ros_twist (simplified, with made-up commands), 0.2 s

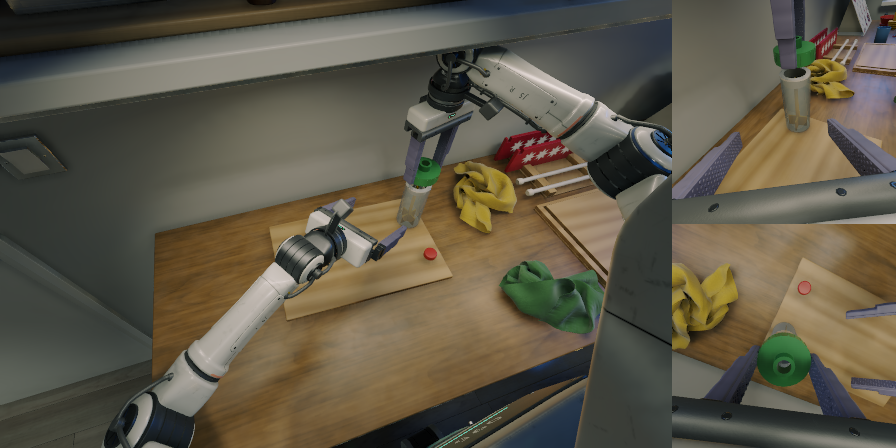R 568 -266 1054, 0 0 -100, -15 99 0, 70. L 539 -137 986, 40 -79 -46, -89 -46 2, 124. Base. Camera 182 122 1539, 54 -25 -80, -41 -91 1

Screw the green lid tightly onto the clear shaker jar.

right_twist: {linear: {x: 0.000, y: 0.000, z: 0.000}, angular: {x: 0.00, y: 0.00, z: 0.00}}
right_gripper: {position: 0.060}
left_twist: {linear: {x: -0.004, y: -0.191, z: -0.029}, angular: {x: -0.13, y: -0.14, z: -0.20}}
left_gripper: {position: 0.121}
cmd_vel: {linear: {x: 0.000, y: 0.000}, angular: {z: 0.00}}
